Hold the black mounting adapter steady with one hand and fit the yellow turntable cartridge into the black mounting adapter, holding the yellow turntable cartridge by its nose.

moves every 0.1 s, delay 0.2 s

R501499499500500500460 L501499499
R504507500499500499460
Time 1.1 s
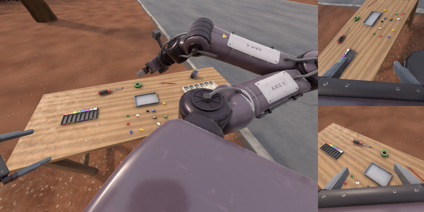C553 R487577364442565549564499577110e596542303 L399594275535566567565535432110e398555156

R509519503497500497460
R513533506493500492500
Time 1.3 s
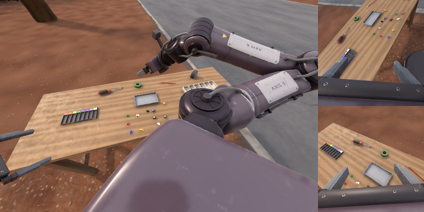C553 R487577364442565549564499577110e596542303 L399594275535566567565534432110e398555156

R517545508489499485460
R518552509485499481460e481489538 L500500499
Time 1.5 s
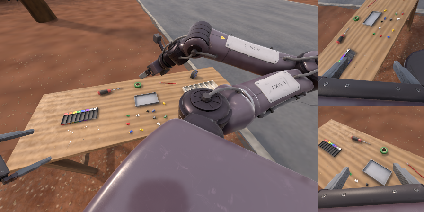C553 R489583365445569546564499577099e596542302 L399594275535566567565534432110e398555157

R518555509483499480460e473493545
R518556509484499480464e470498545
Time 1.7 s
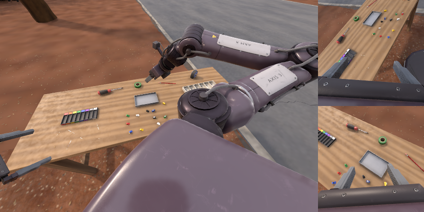C553 R492592367451577541563499578077e593539307 L399594275535566567565535432110e398555157

R518555508486499482500e471506540
R517553507490499487500
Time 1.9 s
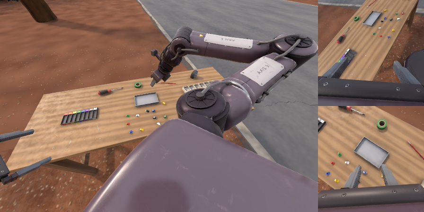C553 R497607369467590527562500579041e588537316 L399594275535566567565534432110e398555156

R517553506494500492500
R516551506497500496500
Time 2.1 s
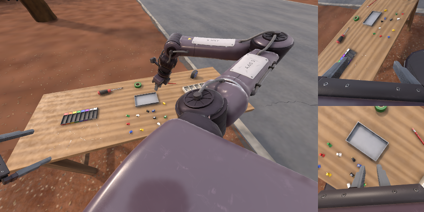C553 R501620371478596517561500579027e582538325 L399594275535566567565534432110e398555156

R515547507
R513539506
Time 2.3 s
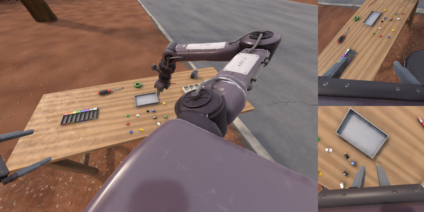C553 R504629372482597513561500579027e578539329 L399594274535566567565534432110e398555156

R510530504
R506517502
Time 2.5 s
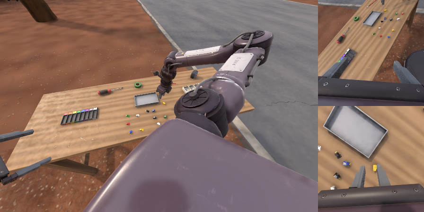C553 R508642375484598512561500579027e576540331 L399594274535566567565535432110e398555156

R503505500
hold
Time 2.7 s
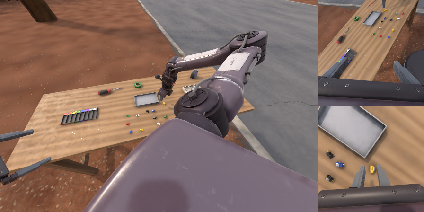C553 R509647375483598512561501579027e575540332 L399594274535566567565534432110e398555156

hold
R500499499
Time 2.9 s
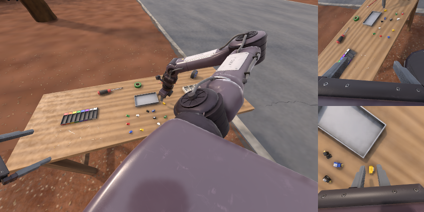C553 R510649376483598512561500579027e574540333 L399594274535566567565534432110e398555156

hold
R500499499
R500498498
hold
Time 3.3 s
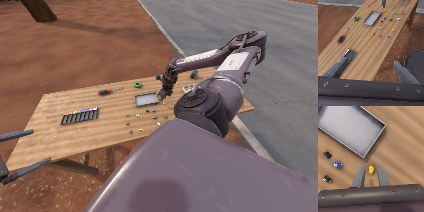C553 R510649376483598513561500579027e574540333 L399594274535566567565534432110e398555156

hold
R500500499
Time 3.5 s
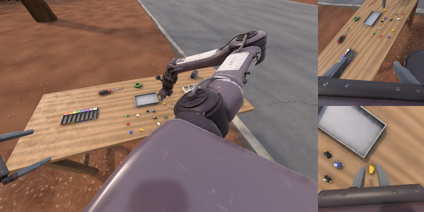C553 R510649376483598513561500579027e575540333 L399594274535566567565534432110e398555156

R500507500500503500500
R501514500500506499500
R501517499500505500500
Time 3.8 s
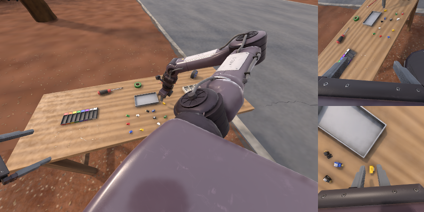C553 R509649376483598513561500579027e574540333 L399594275535566567565534432110e398555156

R501517499
R501513499501501500500
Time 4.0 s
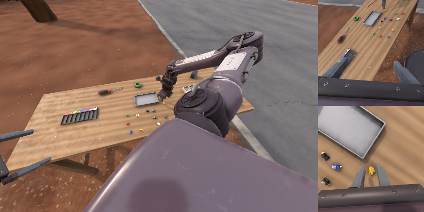C553 R509651376484598513563500577027e573542334 L399594275535566567565534432110e398555156

R501509499
R500504499
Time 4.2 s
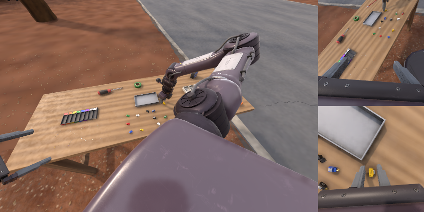C553 R510655376484598513566500575027e572543335 L399594274535566567565534432110e398555156

hold
hold
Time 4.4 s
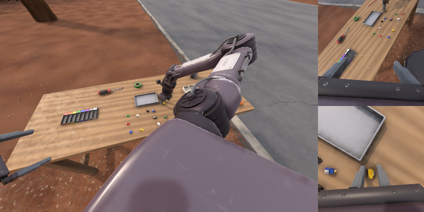C553 R510659376485598514566500575027e571543336 L399594274535566567565534432110e398555156

hold
hold
R501499498
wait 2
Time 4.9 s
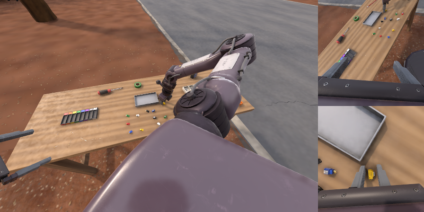C553 R510659376485598514566500575027e571544336 L399594274535566567565534432110e398555156

hold
R501498499500500500473
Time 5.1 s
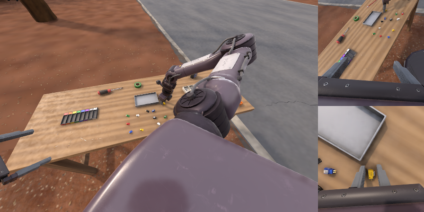C553 R510659376485598514566500575027e571543336 L399594274535566567565534432110e398555156

hold
R500499499
hold
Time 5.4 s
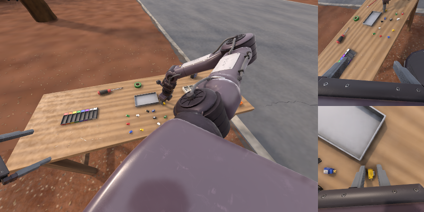C553 R510659376485598514566500575027e571543336 L399594274535566567565534432110e398555156

hold
hold
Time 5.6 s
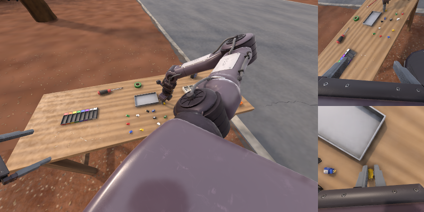C553 R510659376485598514566500575014e571543336 L399594274535566567565534432110e398555156

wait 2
R497489498
R491478495
R479473490500502500500
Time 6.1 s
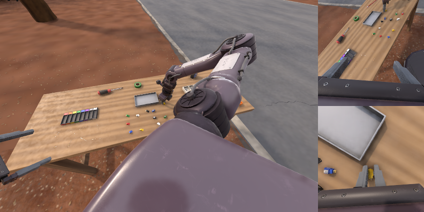C553 R510659376485598514566500575014e571543336 L399594275535566567565534432110e398555156

R467475484500504500500
R459480479499509499500
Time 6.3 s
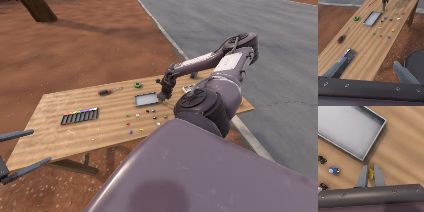C553 R508654375484598514566500575014e572542335 L399594274535566567565534432110e398555156

R455485476499513499500
R455490473499516499500
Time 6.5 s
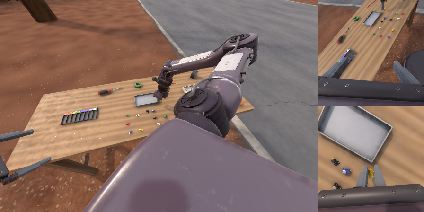C553 R503650373484598514568500574014e571543336 L399594274535566567565535432110e398555156

R456493471499518499500
R456495468499519499500
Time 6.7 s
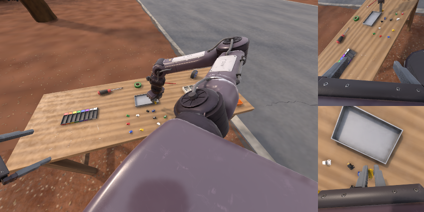C553 R491646367487598515575500566014e566547340 L399594275535566567565534432110e398555156

R457496467500520500500e449521517
R458498466500521500500
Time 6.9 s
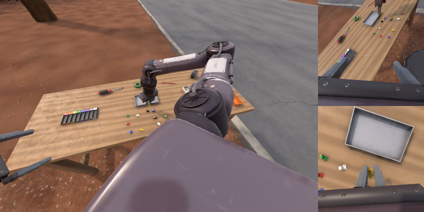C553 R481644361490598516584500555014e558552344 L399594275535566567565534432110e398555156

R458499465500521500500e440513510
R460502463500521499500e436506506
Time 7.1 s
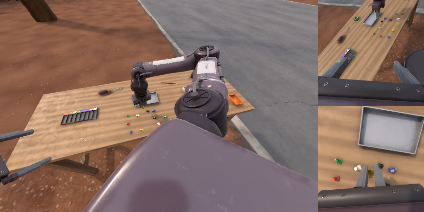C553 R471644354492598517591500542014e548557348 L399594274535566567565534432110e398555156

R461502463501520500500e433497500
R463504461501519500500e434490495
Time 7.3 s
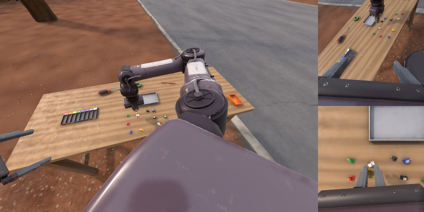C553 R462644346495598517596500527014e535560350 L399594274535566567565534432110e398554156

R465505460501519500500e433487488
R467509459501517500500e436488482
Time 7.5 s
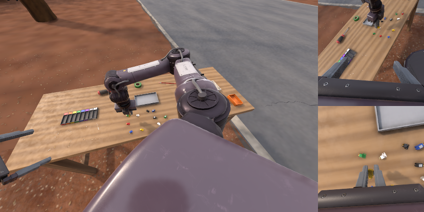C553 R453644338498598519599500512014e521560350 L399594274535566567565534432110e399554156

R468513460501514501500e441488477
R474519464500509501500e450492475
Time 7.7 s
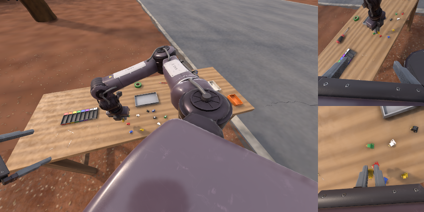C553 R445646330501598520600499497014e506557348 L399594274535566567565534432110e399555156

R481523470500504500500e458492475
R490522482e472495481
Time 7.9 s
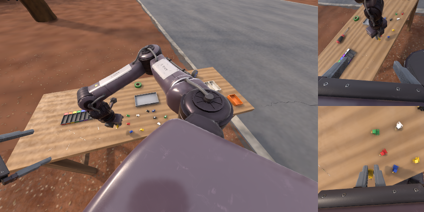C553 R438649321503598521599500486014e493554343 L399594274535566567565534432110e399555156

R496517492e487503490
R500510497e495504496
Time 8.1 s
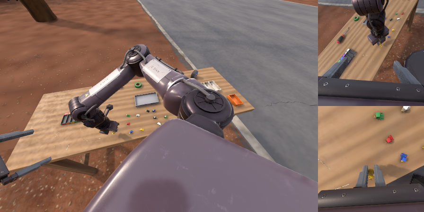C553 R433654314504598521598499483014e484552338 L399593274535566567565534432110e399554156

Re499504499
hold
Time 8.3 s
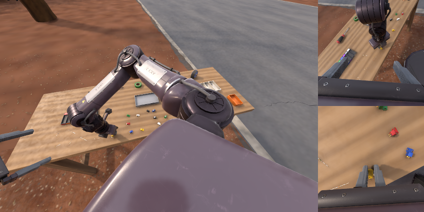C553 R432657313504598521598499483014e481553336 L400594275535566567565535432110e399554156

hold
R500500500500500501513
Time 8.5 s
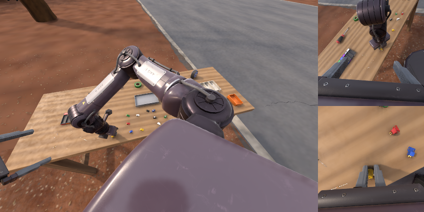C553 R432659312504598520598500483014e480553335 L399594274535566567565535432110e399554156

hold
R501500500500500500500
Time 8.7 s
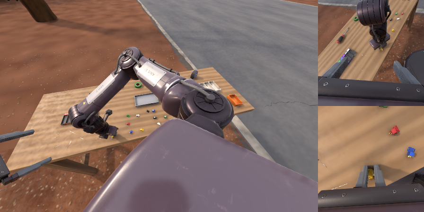C553 R432659312504598520598500483014e480554335 L399594274535566567565535432110e399555156

hold
hold
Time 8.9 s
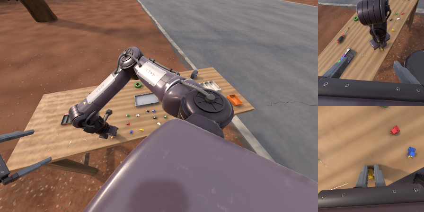C553 R432659312503598521598500483014e480554335 L399594274535566567565535432110e399555156

hold
hold
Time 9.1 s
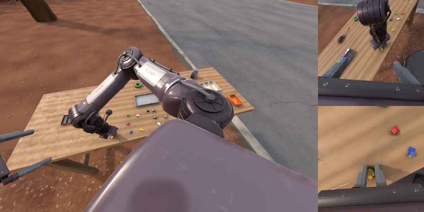C553 R432659312504598521598500483025e480554335 L399594274535566567565534432110e399555156

hold
hold
hold
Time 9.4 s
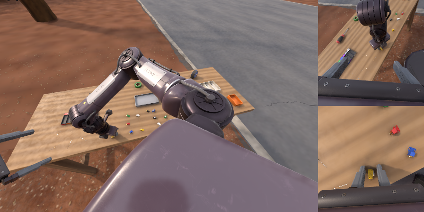C553 R432659312504598521598500483027e480554335 L399594274535566567565535432110e399555156

R502500501
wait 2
R501499500
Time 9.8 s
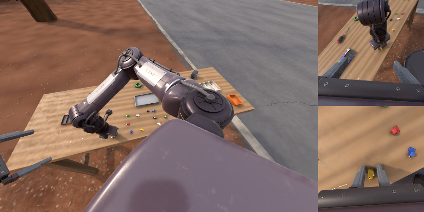C553 R432659312504598521598500483027e480554335 L399594274535566567565535432110e399555156

hold
R501497500500500500496 L502500501500500500460
R503488502 L507504506499499500460
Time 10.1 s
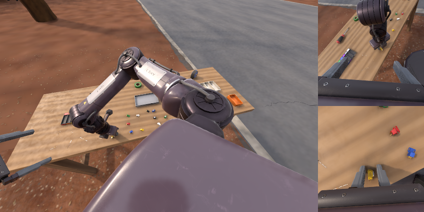C553 R432659313504598520598500483027e481554335 L399594274535566567565535432110e399555156

R506477504500501501500 L512509513497498500460
R512471510500506503500 L518516520493495499460
